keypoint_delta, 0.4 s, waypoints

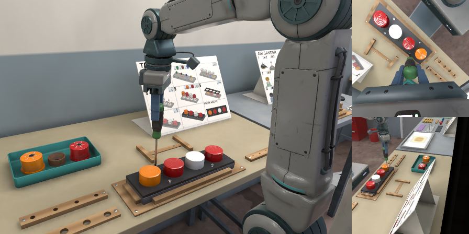R -34 277 663, 0 100 0, -17 0 -99, 31. Base. Camera 1351, 2 40 92, 100 -6 0

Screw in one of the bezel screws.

R499496499497500491503500510 B500500500
